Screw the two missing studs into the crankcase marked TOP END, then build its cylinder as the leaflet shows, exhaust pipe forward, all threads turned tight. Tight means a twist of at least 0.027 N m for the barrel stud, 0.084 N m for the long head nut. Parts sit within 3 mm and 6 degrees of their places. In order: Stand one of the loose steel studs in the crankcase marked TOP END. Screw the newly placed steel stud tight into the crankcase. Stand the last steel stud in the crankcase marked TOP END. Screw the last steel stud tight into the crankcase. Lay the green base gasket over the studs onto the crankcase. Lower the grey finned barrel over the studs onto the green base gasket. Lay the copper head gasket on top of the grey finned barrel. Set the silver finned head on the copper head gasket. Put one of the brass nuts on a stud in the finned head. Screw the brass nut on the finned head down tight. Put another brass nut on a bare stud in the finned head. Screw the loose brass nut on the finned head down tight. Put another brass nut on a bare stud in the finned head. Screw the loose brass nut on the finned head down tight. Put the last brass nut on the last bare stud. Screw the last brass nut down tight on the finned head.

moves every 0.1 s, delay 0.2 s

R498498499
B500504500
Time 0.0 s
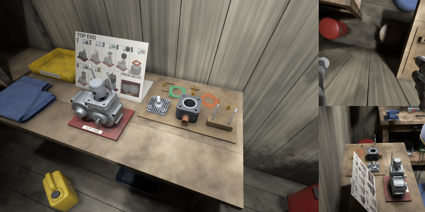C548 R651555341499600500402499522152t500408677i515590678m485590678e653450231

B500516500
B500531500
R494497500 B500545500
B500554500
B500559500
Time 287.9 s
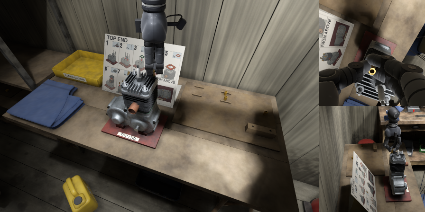C548 R496574359500600500492500400000t500487676i515501674m485514677e589447309

R499499498500502499500t500498500i500502500m500501500e499501502
R500499500500477500500t500497500i500504500m500503500e496495496
R499499501500459500500t500496500i500505500m500503500
R498499502500452500500t500494500i500512502m500505500
R497500503501450500500i500513503e488490491
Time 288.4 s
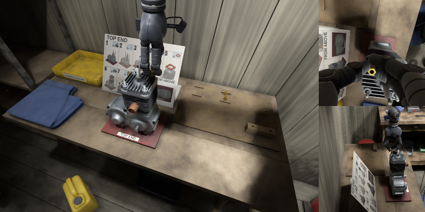C548 R496574358500600500483500401002t500485676i515504674m485517678e590448310

R497499503501450500500i500511503m500501500
R497498501501449500500t500503501i500500503m500496501
R496498501500448500500i500498501e487488490
R496499501500448500500m500496500e484487489
R495499501500448500500t500505500i500495500m500494500e484488489
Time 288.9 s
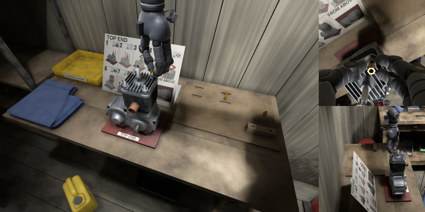C548 R495574360500600500568500426013t500481676i515515678m485518678e584443305

R495499500501447500500t500501500i500495500m500494500e485490489
R496499499501456500500m500498500e489492491
R497498498500471500500t500503499i500499500m500498499e493495494
R499499499500496500500t500509497i500496498m500494497
R500499500500522500500t500515494i500493496m500490496
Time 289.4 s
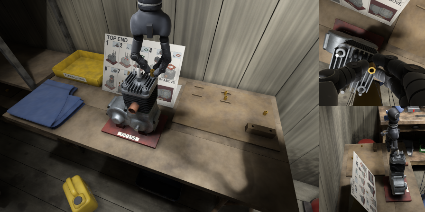C548 R494574360501600500600499503005t500483677i515509678m485514679e576436299

R502499500500540500500t500515494i500492496m500489496e514510512
R503499499500548500500t500515493i500493497m500488495
R503499498500552500500m500488495e516512513
R503499497500553500500
R503499496500553500500e514513512
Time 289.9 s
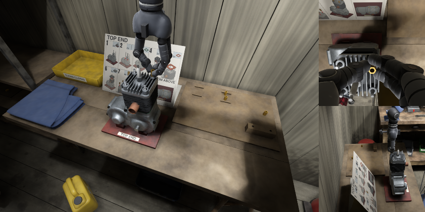C548 R494574360500600500588500452000t500487676i515502674m485513678e580439302

R502499496499552500500e513513512
R502499496499551499500e511513512
R501499495500551499500e511514512
R501499495500551499500t500513494e510514512
R500499495500544500500t500506498i500499500m500494498e508511510
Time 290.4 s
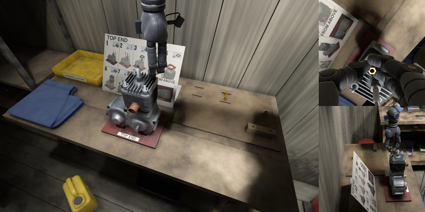C548 R495574359500600500514500401000t500487676i515501674m485513678e587445308

R500499496499532500500t500499500i500501500m500499500
R500499497499518499500t500498500i500502500m500501500
R500500498500507499500t500497500i500503500m500502500
Rt500496500i500505500m500503499
Rt500494500i500511502m500506499
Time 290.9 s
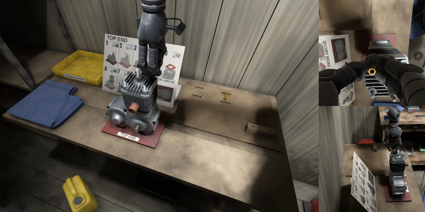C548 R495574358500600500458500409001t500485676i515502674m485515679e591450312

Ri500513503m500506499
R498499499i500512503m500503500
Ri500508502m500500501
R497498498m500498500
hold
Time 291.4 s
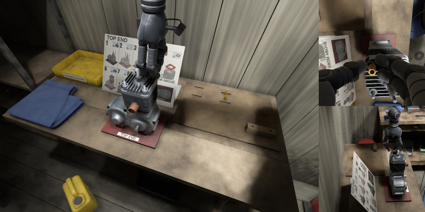C548 R495574358501600500458500409016t500479676i515516677m485521678e591450312

R498499499
Ri500501501
hold
R498499499500496500500
R499499500500482500500
R499499501500467500500e494493494
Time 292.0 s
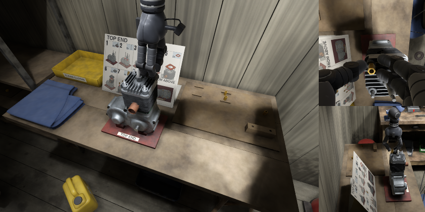C548 R495574358501600500458500409017t500479676i515519678m485520678e590450312

R498499502500456500500
R497498502500451500500e490489490
R498499502501450500500
R497498502501450500500e489488490
R497499502500449500500t500505500i500494500m500495500
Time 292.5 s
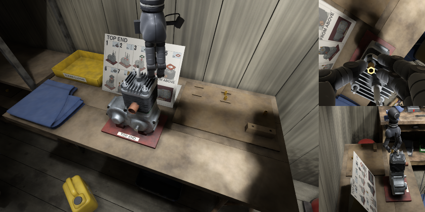C548 R495574359501600499524499403017t500479676i515519678m485520678e587446309

R496499502500449500500e486489490
R496499501500448500500e486489488
R496498500501447500500t500505500i500494499m500495500e486488487
R495498499501450501500t500499500i500494500m500495500e487489490
R496499499500460501500t500499500m500501500e490492492
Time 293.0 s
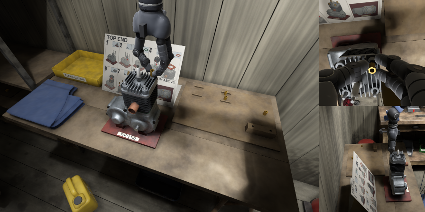C548 R494574360501600500592499461008t500483677i515514678m485515678e580439302

R497499499500477500500i500495500m500501500e494497496
R499499500500504500500t500507498i500497498m500495498
R500499500500528500500t500513495i500494496m500489496
R502499499500544500500t500517493i500492495m500486494e514511513
R503500499500550500500t500514494m500486494
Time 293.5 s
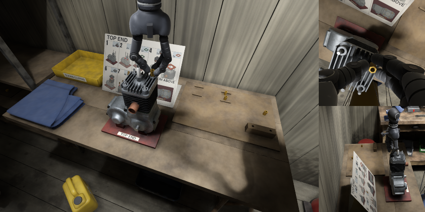C548 R493574360501600500600499496003t500485676i515507677m485515678e576436299

R502499497500553500500e515512513
R502499496500553500500m500487495
R502499496499552499500
R501499495499551499500e511513512
R501499495500550499500e510512510
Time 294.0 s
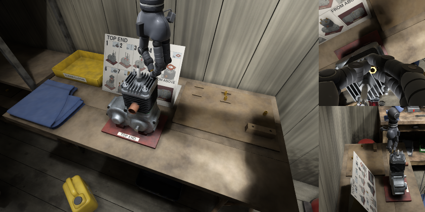C548 R495574360500600500559500419000t500487676i515502674m485513678e584442305

R500499494500551500500e511513511
R500500494499550500500t500511495m500490496e510513512
R499500495499539500500t500504499i500499500m500496499
R499499496500525499500t500499500i500501500m500501500
R499499497500499499500t500498500i500502500m500502500
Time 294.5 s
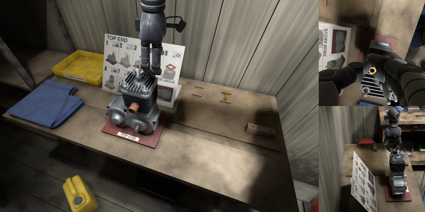C548 R495574358500600500474500403000t500487676i515501674m485513678e590448310

R499500499500474499500t500497500i500504500m500503500
R498500501500458500500t500496499i500505500m500504499e492491493
R497499502500452500500t500494500i500512502m500505500
R497499502500450500500t500494500i500512503m500503500e489489490
R497499502500449500500t500495500i500511503
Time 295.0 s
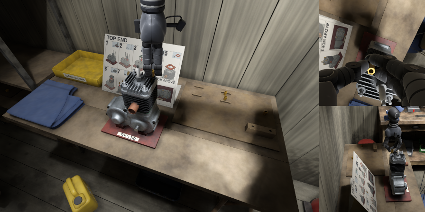C548 R495574359501600500503500400006t500482676i515505674m485517678e589448310

R497498502501449500500t500503500i500501502m500495500
R497498502501449500500t500504500m500495500e487488490
R496499501500448500500i500497501m500495500
R495499500500448500500t500504500i500496500m500495500e485489489
R495499500500449501500t500504500i500496500m500495500e486489488
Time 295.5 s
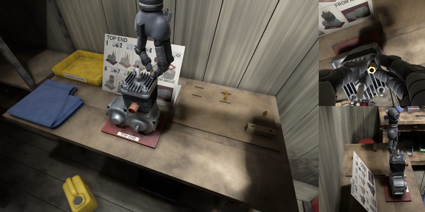C548 R494574360501600500581499442011t500481676i515514678m485516678e582441304

R496499499501458501500i500495500m500499500e489491490
R497498499501472500500t500504500i500496500m500500499
R499499500500498500500t500504500i500496500m500500499
R500499500500524500500t500503499i500498499m500494498
R502500500500542500500t500508496i500495497m500489496
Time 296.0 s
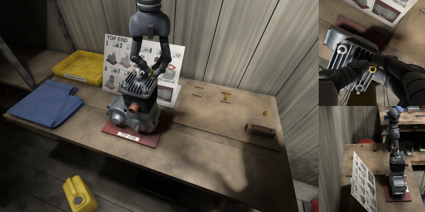C548 R493574360501600500600499508004t500485676i515509678m485515678e575436299

R503500499500550500500t500512494i500492496m500484495e515513513
R502499498500552500500t500513493i500493496m500486495
R502499497500552500500t500514494i500494498e514513512
R501499497499552500500m500487495
R501499496499552500500e512513512
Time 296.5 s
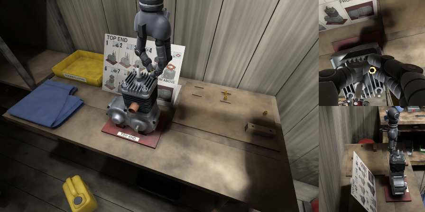C548 R494574360500600500576500435000t500487676i515501674m485513678e582441304

R501499495500551499500
R500499495500550499500
R500499495500550499500t500512495i500498499m500488496e510514512
R499499495499541500500t500506497i500499499m500495498e507510509
R499499496499529500500t500499500i500501500m500500499
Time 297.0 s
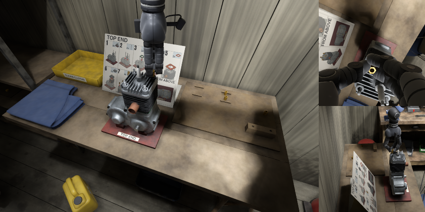C548 R495574359500600500493500400000t500487676i515500674m485513678e589447309

R499499497500516499500t500498500i500502500m500502500
R499500497500506499500t500497500i500504501m500503500
Rt500496500i500505501m500503500
Rt500493500i500513502m500505500
Ri500514502
